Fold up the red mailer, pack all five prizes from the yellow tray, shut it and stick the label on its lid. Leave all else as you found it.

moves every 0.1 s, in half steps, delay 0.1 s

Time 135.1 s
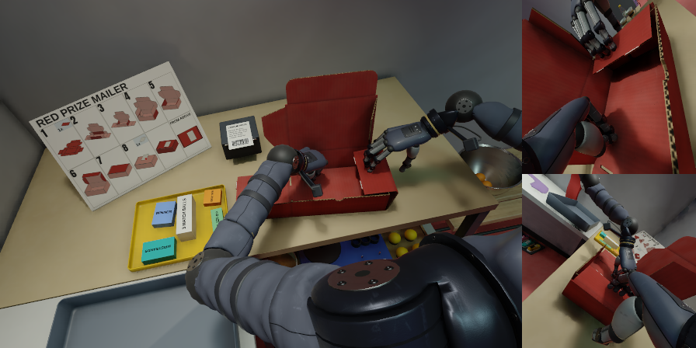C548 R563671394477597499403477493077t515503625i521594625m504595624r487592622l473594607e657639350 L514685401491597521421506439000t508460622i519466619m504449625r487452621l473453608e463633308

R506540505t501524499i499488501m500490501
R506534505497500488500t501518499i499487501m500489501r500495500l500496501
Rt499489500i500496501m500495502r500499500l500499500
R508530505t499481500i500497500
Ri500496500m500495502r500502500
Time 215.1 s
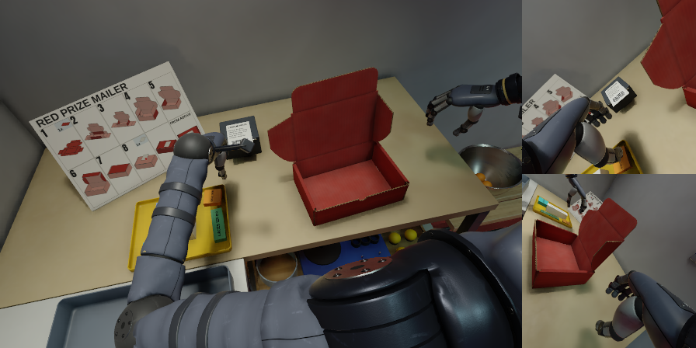C548 R600652409478597512417475549052t514514625i521580626m504581625r487581621l473583610e690615339 L457653393500599514505514401057t515489625i521416626m504418625r487421621l473418609e445622284

Lt500517498i502487498m502481499r503529453l505539457
Li501492499r501512466l502521460
Li500496499l501504475
Lr500500497l500498492
Lr500499496l500499496
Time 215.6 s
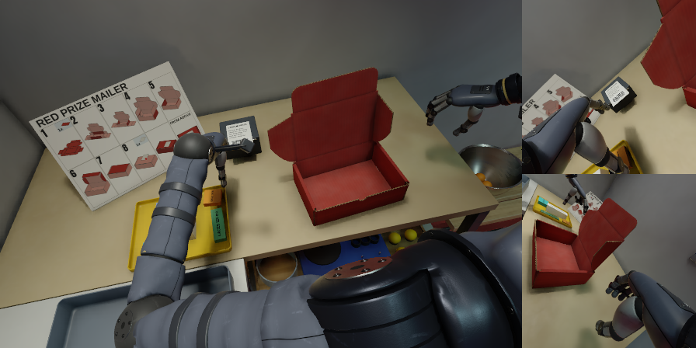C548 R600652409478597512417475549052t514514625i521580626m504581625r487581621l473583610e690615339 L457653393500599514505514401096t515512623i524395624m506394625r490461570l478462563e445622284

Ll500499497
R500500496 L500500496 B501500501
R501500492 L503500492l501500499 B503500501
R503500488 L505500488 B506500501
R507500485 L505500486 B509500501
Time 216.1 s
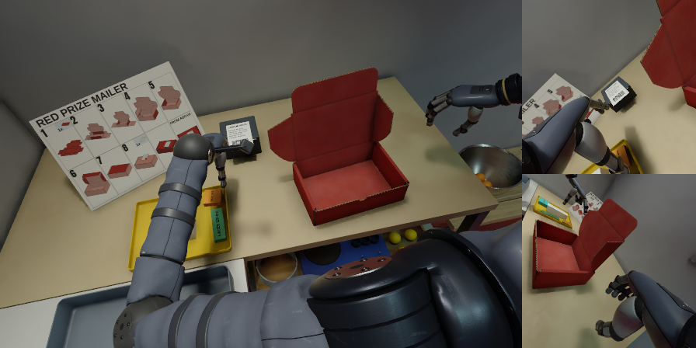C548 R599652409478597513416475549052t514514625i521580626m504581625r487581621l473583610e690614340 L457653392500599514505514401096t515512623i524394624m506394625r490460566l478461560e444621284

R508502481 L506502482 B510500501
R508500477500502500500 L508502479 B512500502
R511500471 L510500475 B513500502
R511500471 L510500473 B514500502
R511500471 L510500473500502500500 B515500502
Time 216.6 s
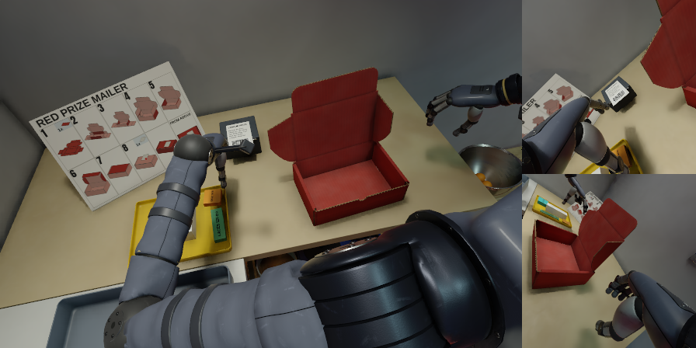C548 R600652408478597513417475549052t514514625i521580626m504581625r487581621l473583610e693608342 L456653392499599514505514401096t515512623i524394624m506394625r490460566l479461560e441620283

R511500471 L510500475 B515500502
R510500473 L510500475 B515500502
R510500473 L510500475 B514500502
R510500473 L510500479 B513500502
R510500477500502500500 L510500481 B511500501
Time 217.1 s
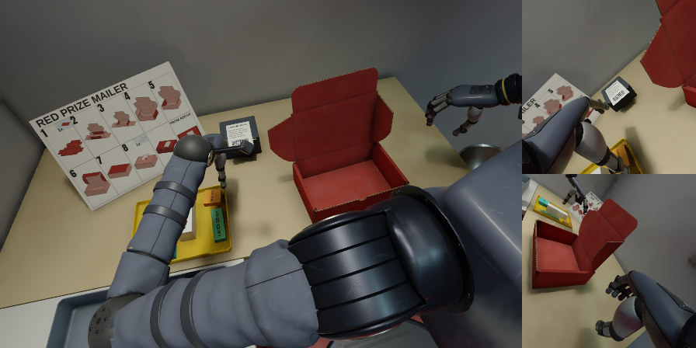C548 R599653409478597513416475548052t514514625i521580626m504581625r487581621l473583610e695599347 L456653392499599514505514401096t515512623i524394624m506394625r490460566l479461560e437617284

R508500481 L507500485498502500500 B509500501
R507500485 L507500487 B507500501
R505500488 L505500490 B505500501
hold
R502500498 L502498500
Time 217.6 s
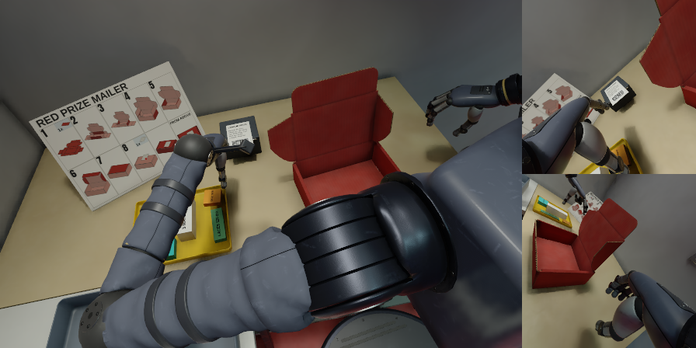C548 R600653409478597513417475549052t514514625i521580626m504581625r487581621l473583610e695593349 L456653392500599513505513401096t515512623i524394624m506394625r490460566l479461560e436615284

hold
hold
R500500500
hold
hold
L492500497t500499500i500502501m500501500
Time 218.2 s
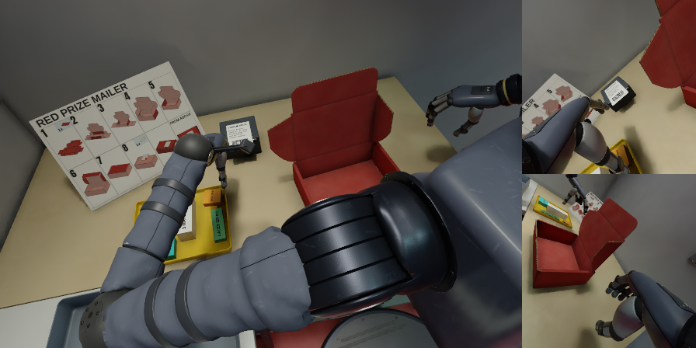C548 R600652409478597513417475549052t514514625i521580626m504581625r487581621l473583610e696593349 L457653392500599513505513401096t515512623i524394624m506394625r490460566l479461560e436615284

L453508488495500506500m500502500
L410518476491500509500t500497501i500504501m500504500
L392520470491500509500
L388520470493500511500t500496501i500503500m500504500
L390520470493500511500t500493502i500501501m500501501r500500499l500500499
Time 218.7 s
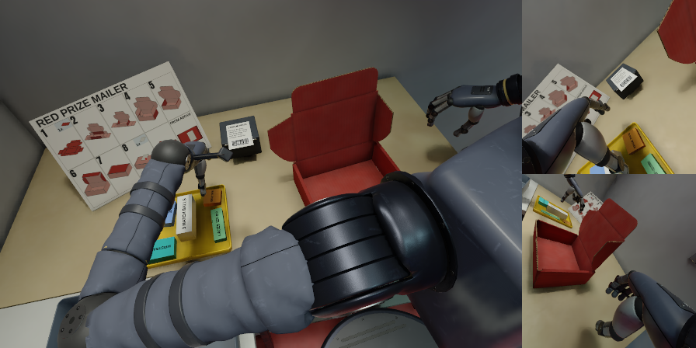C548 R600652408478597513417475549052t514514625i521580626m504581625r487581621l473583610e696593349 L437656387493599508504508400096t515509624i524398625m506398625r490460566l479461560e433606279

L392522470491500511500t500496500i500503500m500503500l501500500
L390520470491500511500t500495501i500504501m500503500
L398518473491500511500t500487502i500508501m500508500r500500498l500500498
L437512482t500498500i500501500m500502500r501500500l500501500
Lt500492500i500504500m500504500r500500498l500500499
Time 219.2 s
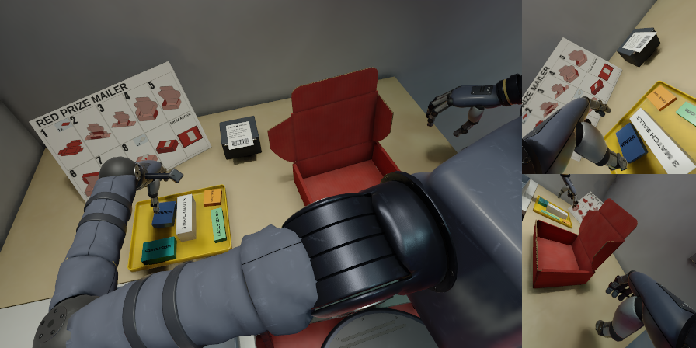C548 R600652408478597513417475549052t514514625i521580626m504581625r487581621l473583610e696593349 L408662379483599500503500400078t515498626i523405626m506404626r490460565l479461559e432603278

L500498500500500502500t500508498i500497499m500497500r500500501l500500501
Li500497499
L502504500
L502534500r500500501
L502564500500502500500
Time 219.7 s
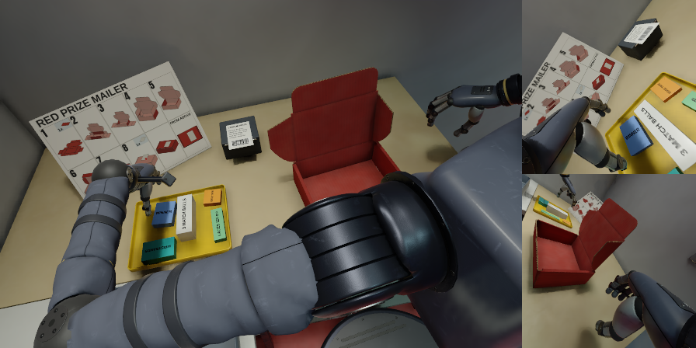C548 R600652408478597513417475549052t514514625i521580626m504581625r487581621l473583610e696593349 L407663378482598500503501400087t515504624i524402625m506402626r490460566l478461559e432604278

L504570500
L502560500
L500552500
L502548500
L502532500
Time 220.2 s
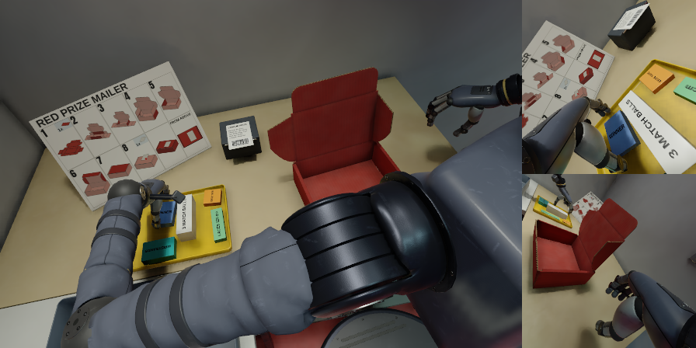C548 R600652408478597513417475549052t514514625i521580626m504581625r487581621l473583610e696593349 L408680379483598500502500400087t515504624i524402625m506402626r490460566l478461559e435613281

L500514500
L500504500
hold
hold
Lt500495500i500506500m500504500
hold
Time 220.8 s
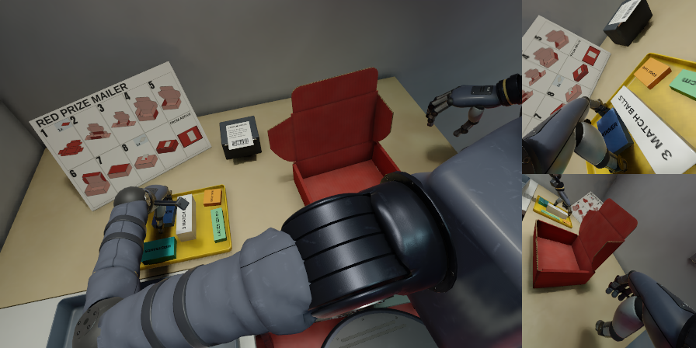C548 R600652408478597513417475549052t514514625i521580626m504581625r487581621l473583610e696593349 L408683379483598500502500400087t515504624i523402625m506402626r490460566l478461559e436614281

Lt500495500i500506500m500505500
Lt500496500i501500500m500505500
Lt500495500i500499500m500505500
Lm500505500
Lt500499500m500500499
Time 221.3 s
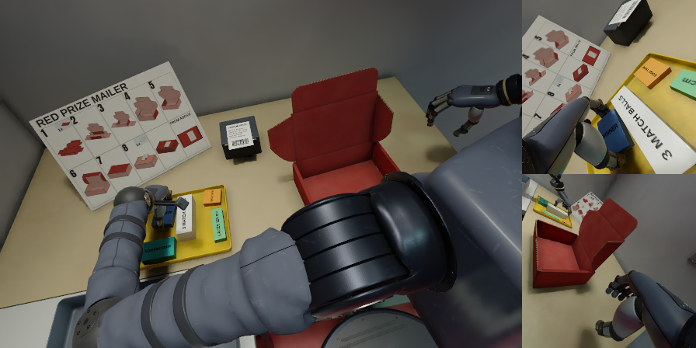C548 R600652408478597513417475549052t514514625i521580626m504581625r487581621l473583610e696593349 L408683379483598500502500400074t515497624i524407625m506409625r490460566l478461559e436614281

Lt500495500i500504500m500502499r500500499
Lt500489501i500507501m500505500r500500497l501500498
Lt501485500i500508501m500508500
Lr500500497l501499497
Li499507500m500508499r500500497
Lr500500497l501500498
Lr500500497l500500498
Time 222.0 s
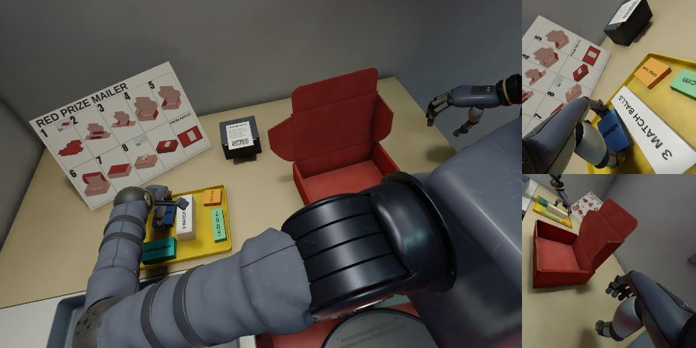C548 R600652409478597513417475549052t514514625i521580626m504581625r487581621l473583610e696593349 L408683379483598500502500400070t515495625i523410625m506410625r490460561l479460556e436614281

Lr500500497l500500498
L500476500
L500434500t500485500r500499497l500499498
L500402498500502500500
L503392492500506500500
L506406476500522500500r499499499l500499498
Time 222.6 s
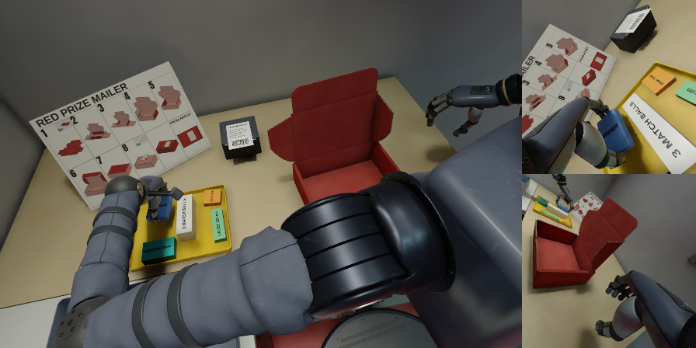C548 R600652409478597513416475549052t514514625i521580626m504581625r487581621l473583610e696593349 L408668378482598500501500400070t515495625i523410625m506410625r490459557l478459553e432604277

L514434451498546498500
L535460443498562498500
L572480456500564500500r500498499
L604496479502554500500
L620502501500540498500
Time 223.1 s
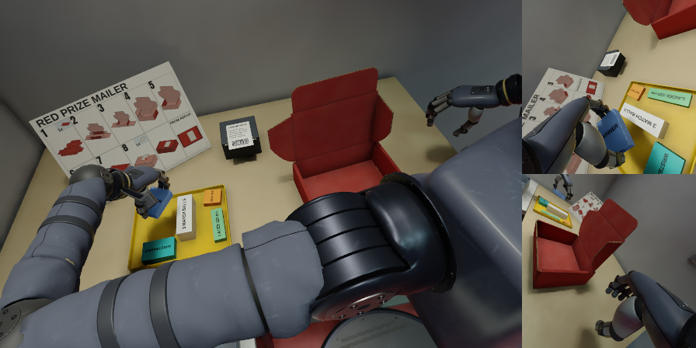C548 R600652408478597513416475549052t514514625i521580626m504581625r487581621l473583610e696593349 L420655367483598508456500410070t515495625i523410625m506410625r490458556l478458551e430581270

L625502513498530498500
L625500517500526498500
L625500517500524498500
L627500517500524500500
L627500519500524500500
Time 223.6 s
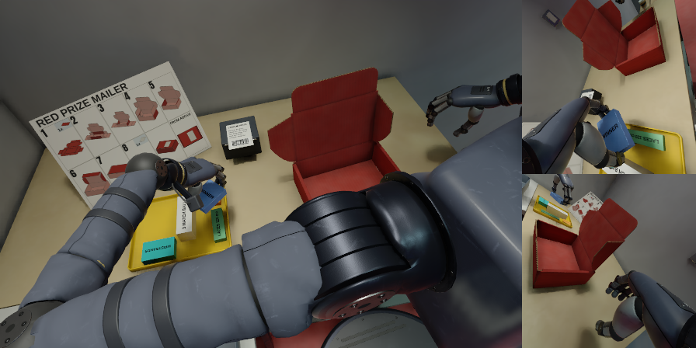C548 R600652408478597513417475549052t514514625i521580626m504581625r487581621l473583610e696593349 L455655371487598512433500426070t515495625i523410625m506410625r490457556l478458551e431598273

L625500519500524498500
L625500519500524498500
L623500521500524498500
L616502524500526500500
L612504528500528500500
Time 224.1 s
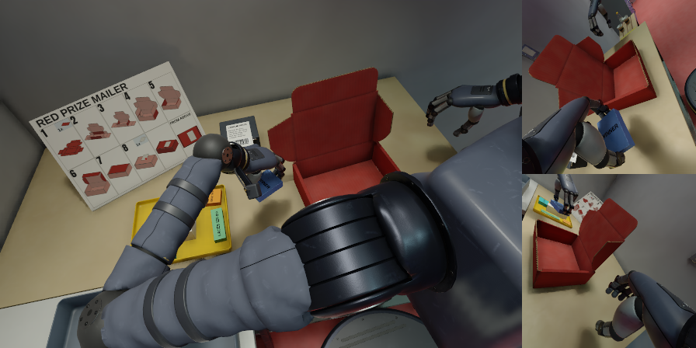C548 R600652408478597513416475549052t514514625i521580626m504581625r487581621l473583610e696593349 L489655377490599514417500444070t515495625i523410625m506410625r490457556l478458551e439621292

L610506530500528498500
L606508531500528498500
L603508533500528500500t499486499i500506500
L603506533500528500500
L584504525502522498500
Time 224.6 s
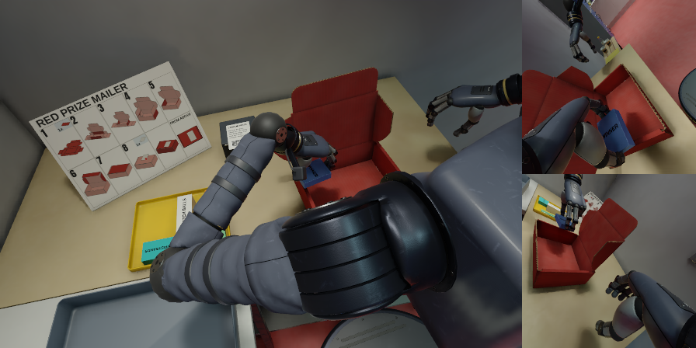C548 R600652409478597513416475549052t514514625i521580626m504581625r487581621l473583610e696593349 L519657386494599516405499468070t515495625i523410625m506410625r490457556l478458551e453633317

L541502512502510498500
L508500501
L496500498500500500500
hold
hold
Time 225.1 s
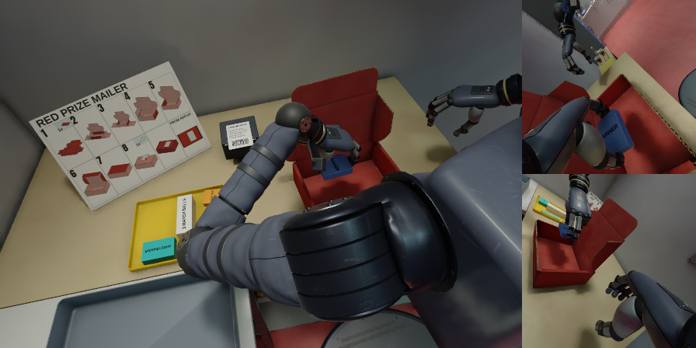C548 R600652408478597513416475549052t514514625i521580626m504581625r487581621l473583610e696593349 L527658388496598517403500475070t514495624i524410625m506410625r490457556l478458551e456635321

L502530502t501486500m500508500
L502560500
L502572498
L500572500
L500568500
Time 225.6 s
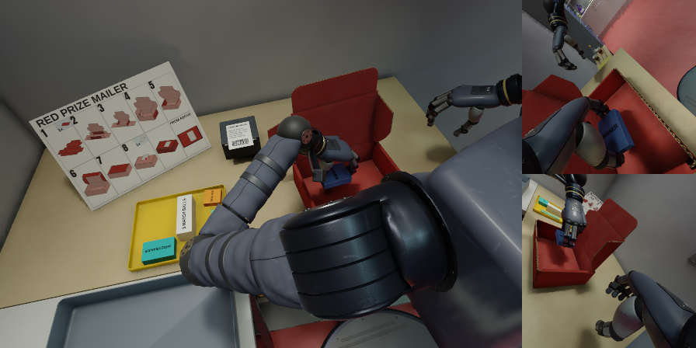C548 R600652408478597513417475549052t514514625i521580626m504581625r487581621l473583610e696593349 L527671388496599517403500475070t514495624i524410625m506410625r490457556l478458551e458639316

L500560500
L500544500
L500528498
L500514498
Lt501489500i500504500m499506499
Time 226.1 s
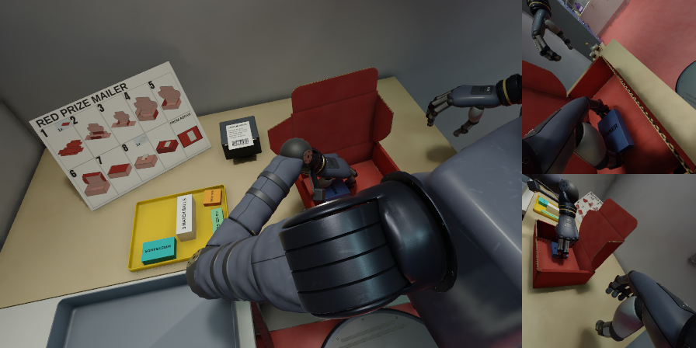C548 R600652409478597513417475549052t514514625i521580626m504581625r487581621l473583610e696593349 L528684388496598517403500475070t514495624i524410625m506410625r490457556l478458551e460642313

L500502500t500496500i500501500m500502500
Lt500501500i500499500m500499500
Lt500502500i500498500m500498500
Lt500503500i500496500m500496500
Lt500504500i500495500m500495500
Lt500507500i500494500m500494500r500502504l500501504
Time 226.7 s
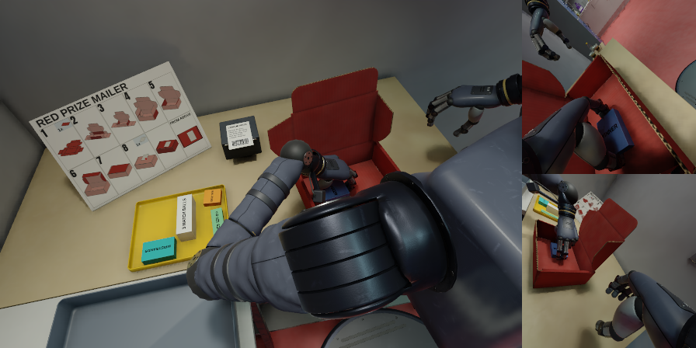C548 R600652409478597513417475549052t514514625i521580626m504581625r487581621l473583610e696593349 L528684388496598517403500475078t514499624i524406625m506406625r490457556l478458551e460642313

Lr500501503l500501503
Lt501503500r500502507l501502506
Lr500500504l500501503
L500494500r500500504l500500503
L500460500r500500502l500500502
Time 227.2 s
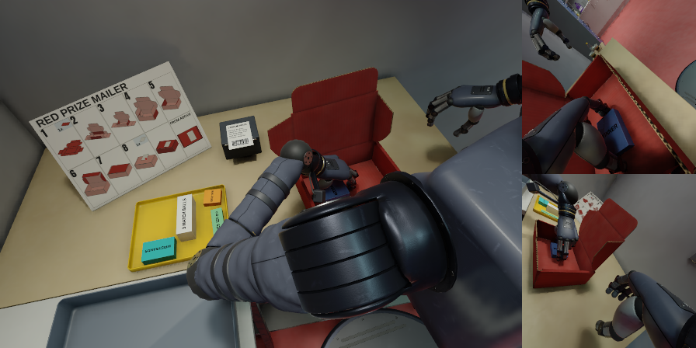C548 R600652409478597513417475549052t514514625i521580626m504581625r487581621l473583610e696593349 L528683388496598517403500475088t515505624i524402625m506402625r490459563l478460557e460642313

L498426500r500500502
L498410500
L492414497500496500500t500501500i500499500m500499500r500501501l501500501
L449442483500468498500r500501501e467484463
L402472469501438494500t500503500i500498500m500497500e448486405
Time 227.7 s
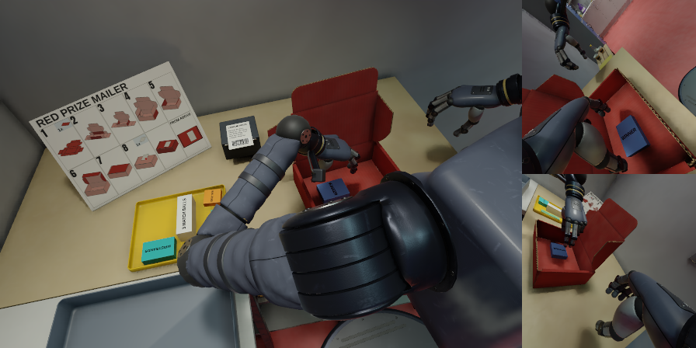C548 R600653409478597513417475549052t514514625i521580626m504581625r487581621l473583610e696593349 L526664388495598517404500471089t515505624i524401625m506401625r490459565l479460559e457637317

L381484459501424492500t500502500m500498500r500500501l500501501e444476381
L379484459501422492500t500502500i500498500m500497500e452466381
L383486464501422494500t500501500
L387488466500420496500t500502500i500498500m500497500
L385486466501420494500
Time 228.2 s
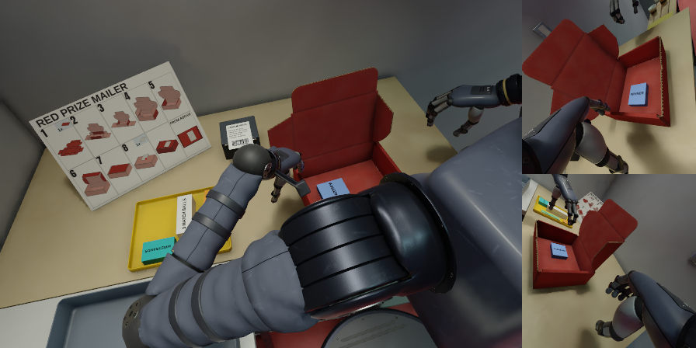C548 R600652409478597513417475549052t514514625i521580626m504581625r487581621l473583610e696593349 L490659377491599512455506411096t515509624i524398625m506398625r490460566l478461560e442626283

L383486464501422494500t500502500i500498500m500498500
L381490461501422494500e494464431
L381494463500420496500t500501500m500499500e505482440
L385500466500420496500e516504455
L391504466501420494500e523522472
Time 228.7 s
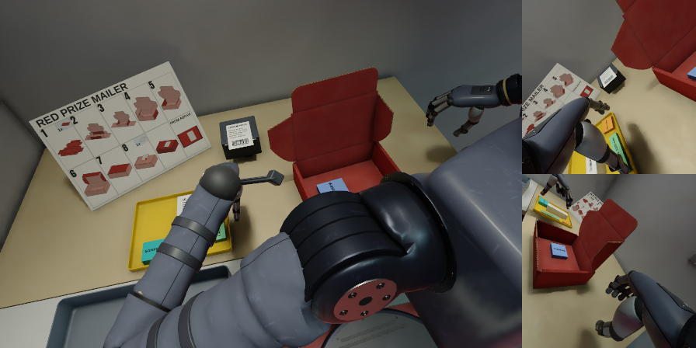C548 R600652408478597513417475549052t514514625i521580626m504581625r487581621l473583610e696593349 L461656368490599507521509403096t515510624i524396625m506396625r490460566l478461560e440618267

L399512467501420494500e523534488
L404514467498420496500
L406516468499420494500
L408516470501420494500
L410516470499420494500
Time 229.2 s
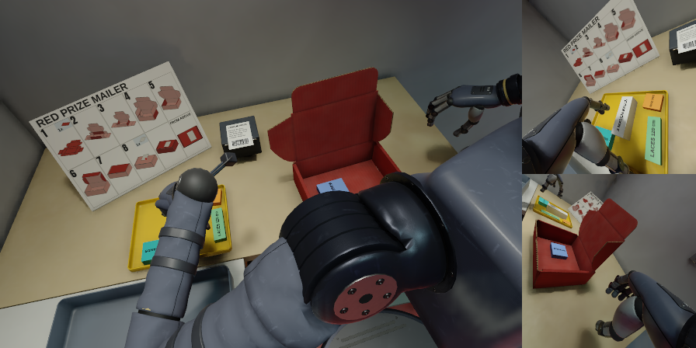C548 R600652408478597513417475549052t514514625i521580626m504581625r487581621l473583610e696593349 L432659358495600502587506450096t515511623i524396625m506395625r490460566l478461560e447628265

L408516470499420494500
L406518470499420494500e504522547
L412516470499426494500e500514548
L446510479498454496500
L483506492
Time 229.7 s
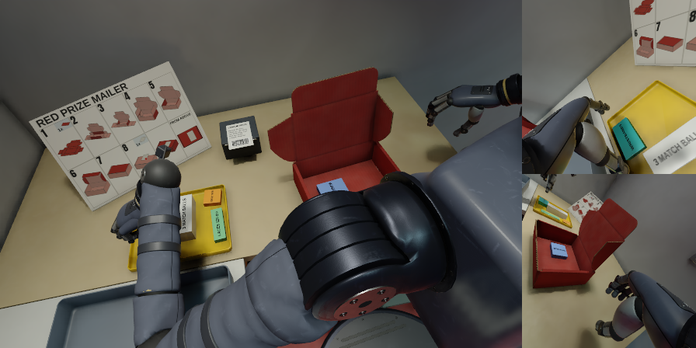C548 R600652409478597513416475549052t514514625i521580626m504581625r487581621l473583610e696593349 L410662351500600501599500513096t515511623i524396625m506395625r490460566l478461560e448633276

hold
hold
L500536500500498500500
L500566500
L500570500
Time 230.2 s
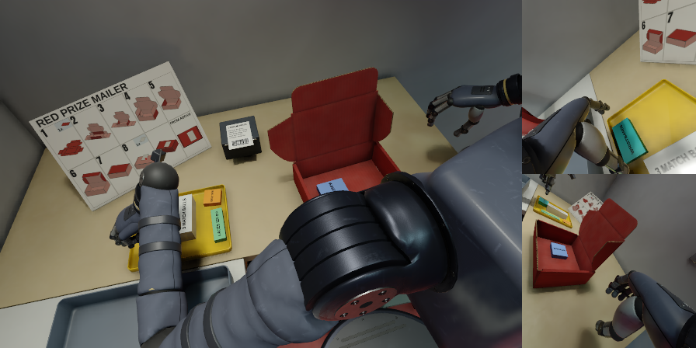C548 R600652409478597513417475549052t514514625i521580626m504581625r487581621l473583610e696593349 L410669350500600500599500515096t515511623i524396625m506395625r490460566l478461560e450636276

L500562500
L500556500
L500548500e508508499
L500530500
L500512500
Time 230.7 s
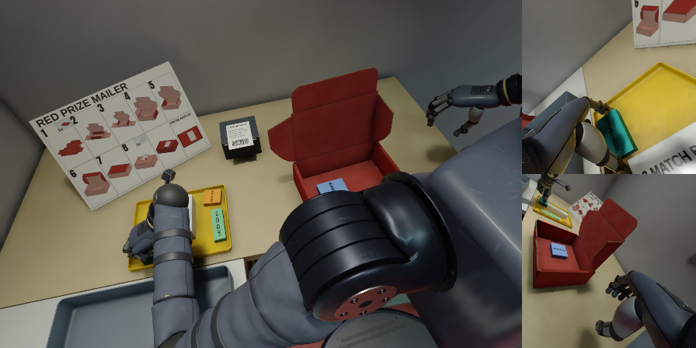C548 R600652409478597513417475549052t514514625i521580626m504581625r487581621l473583610e696593349 L409683351500600500599500515096t515511623i524396625m506395625r490460566l478461560e454639275

L500504500
hold
hold
Lt500493501i500505501m500504500
Lt500492501m500505500
Li500505500m500505500
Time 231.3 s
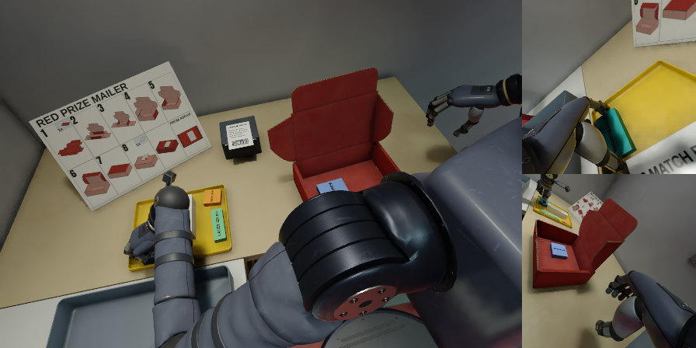C548 R600652409478597513417475549052t514514625i521580626m504581625r487581621l473583610e696593349 L409683351500600500599500515091t515505624i524400626m506399625r490460566l478461560e454639275

Lt500495500i500504500m500505500
Lt500496500i500503500m500505500
Lt500496500i500504500m500505500
Lt500501500i500499500m500505500
Lt500495501i500501500m500502500
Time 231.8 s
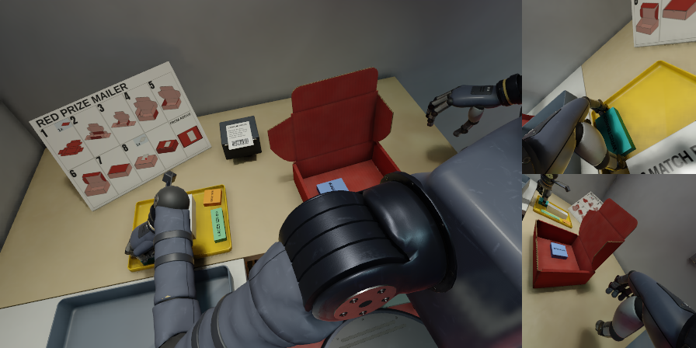C548 R600652409478597513417475549052t514514625i521580626m504581625r487581621l473583610e696593349 L409683351500600500599500515083t515502624i524404625m506404625r490460566l478461560e454639275

Lt500488501i500503501m500503500r500500497l501499498
Lt500482501i499507501m500505500
Lm500507500r500500497l501499497
Li499508501m500508500r500500497l501500497
Lt501486500r500500497
Lr500500497l500500498
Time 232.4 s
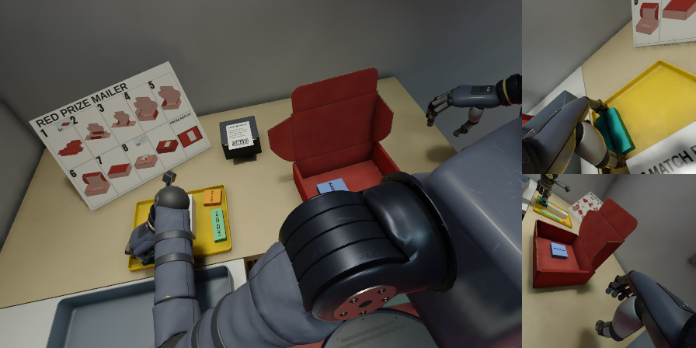C548 R600652409478597513417475549052t514514625i521580626m504581625r487581621l473583610e696593349 L409683351500600500599500515080t515499625i523404626m506404625r490460562l479460556e454639275

L500498498i500507501r500500497l500500498
hold
Lr500499497l500499498
hold
hold
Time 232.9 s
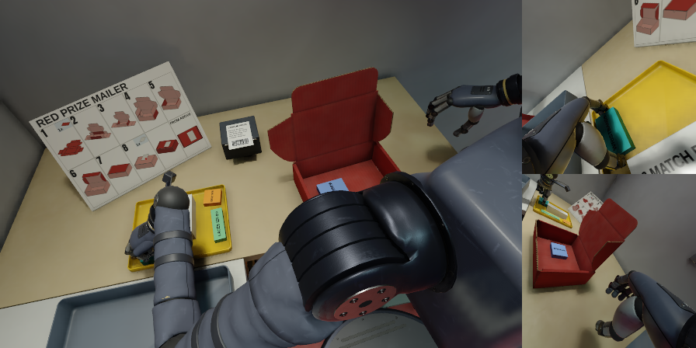C548 R600652408478597513417475549052t514514625i521580626m504581625r487581621l473583610e696593349 L409683350500600500599500515080t515499624i524404626m506404625r490459558l479460553e454639275

L500454500t500486501r499499499l500499498
L502408500
L510390503500508500500
L525396508498520500500r500499499e470466499
L555420519498544500500e475466486
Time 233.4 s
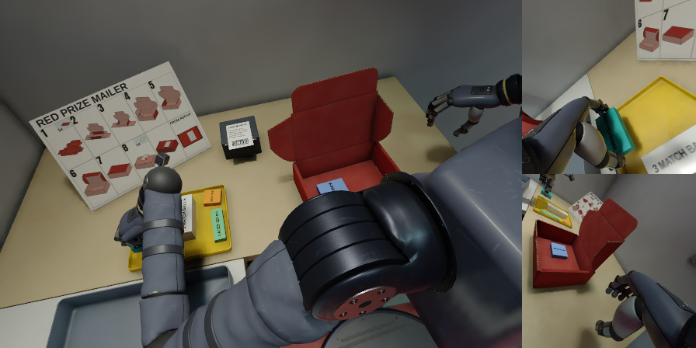C548 R600652408478597513417475549052t514514625i521580626m504581625r487581621l473583610e696593349 L412662351500600500600500508080t515499625i524404626m506404625r490458556l478459551e448633275

L580448527500568500500
L592474530500578500500
L594492530500582498500
L592500530500584498500
L592502532500584498500
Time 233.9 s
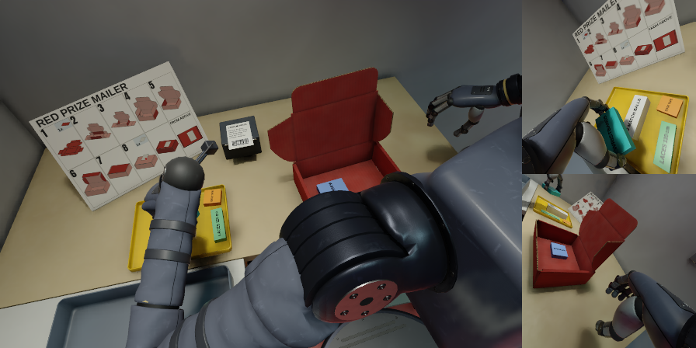C548 R600652408478597513417475549052t514514625i521580626m504581625r487581621l473583610e696593349 L434655358500600500584500446080t515499625i524404626m506404625r490458556l478459551e446629268

L596500533500582498500e485472489
L599500533500582498500
L605502535502582498500
L611504538502582498500
L613504538502580498500
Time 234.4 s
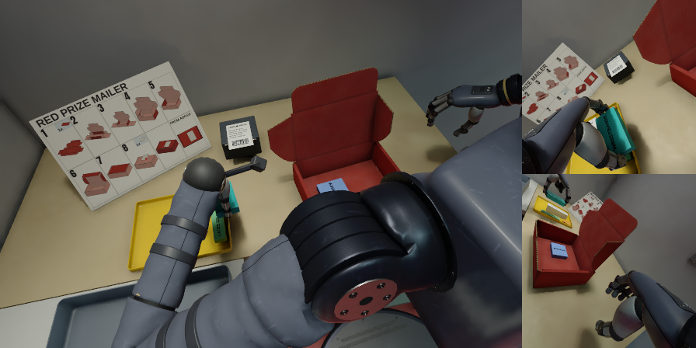C548 R600652408478597513417475549052t514514625i521580626m504581625r487581621l473583610e696593349 L465655368499600499514499401080t515499625i524404626m506404625r490457556l478459551e441622270

L611504538502576498500
L611504538500574498500e511538579
L611506538500574498500e522546590
L613506538500574498500
L613504538500576498500
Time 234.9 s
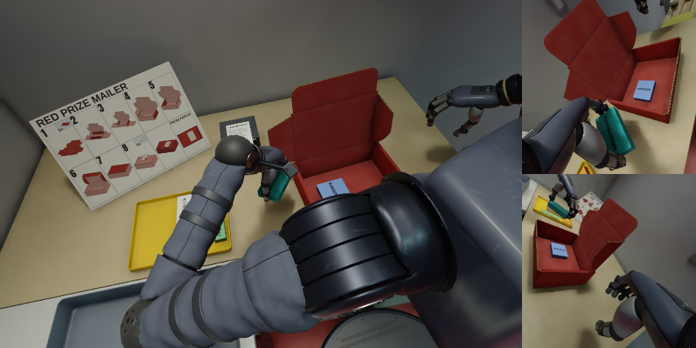C548 R600652408478597513416475549052t514514625i521580626m504581625r487581621l473583610e696593349 L495656378499600499445499416080t515499625i524404626m506404625r490457556l478459551e445631293

L613504536500576498500
L611504536500572498500
L611504536500570498500
L603504533500564498500
L565502520502538498500
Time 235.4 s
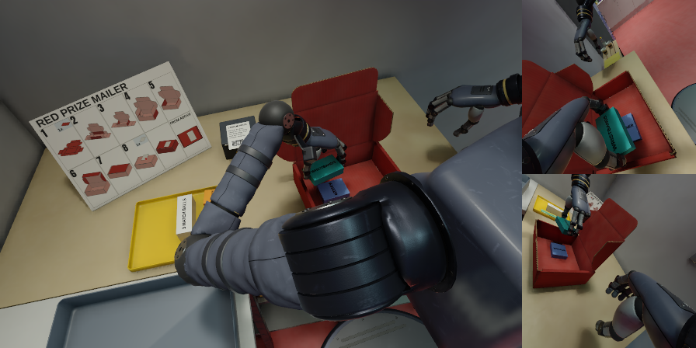C548 R600652409478597513417475549052t514514625i521580626m504581625r487581621l473583610e696593349 L525658388500600499405499470080t515499625i524404626m506404625r490458556l478459551e459636323

L522500506502512498500
hold
hold
L498500500500500500500
hold
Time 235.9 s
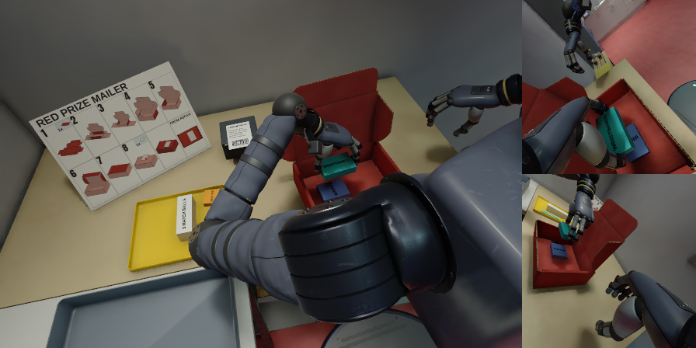C548 R600652408478597513416475549052t514514625i521580626m504581625r487581621l473583610e696593349 L528658389500600500403500475080t515499625i524404626m506404625r490457556l478459551e461636326

L500518500
L498552500
L498576500
L498580500
L500568500
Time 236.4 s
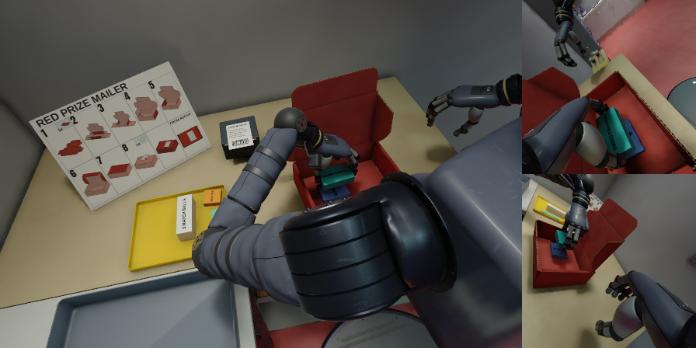C548 R600652408478597513417475549052t514514625i521580626m504581625r487581621l473583610e696593349 L528672389500600500403500475080t515499625i524404626m506404625r490457556l478459551e463640321

L502546498
L500524500
hold
L500502500t501493500i500504500m500504500
Lt500499500i500500501m500500501
Lt500501500i500498500m500498500
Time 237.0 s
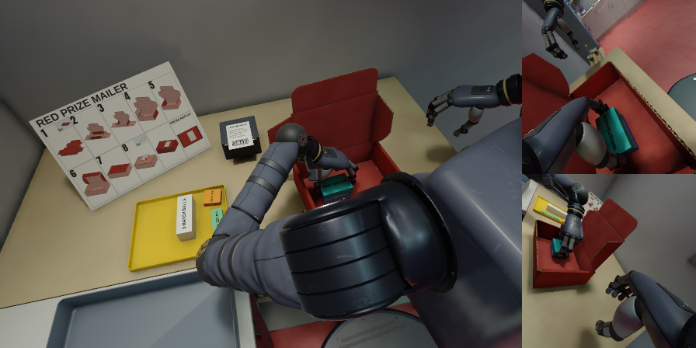C548 R600652408478597513417475549052t514514625i521580626m504581625r487581621l473583610e696593349 L528679389500600500403500475082t515500624i524403626m506403626r490457556l478459551e464642319

Lt500502500i500497500m500497500
Lt500503501i500497500m500496500
Lt500508499i500494499m500493500r500501502l500501501
Lt500508499r500503503l500502505
Lr500502506l500501504
Lr500501504
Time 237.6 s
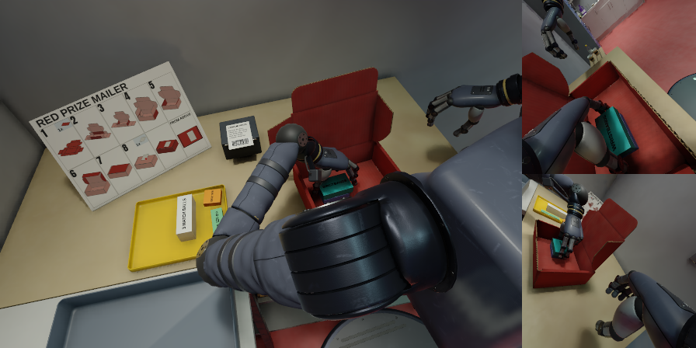C548 R600652409478597513417475549052t514514625i521580626m504581625r487581621l473583610e696593349 L528679389500600500403500475096t515510624i524396625m506395625r490460559l478460554e464642319

Lt500501500r500500503l501501504
Lr500500502l501501504
Lr500500502l501501504
L500482500r500500502
L500454500r500500502
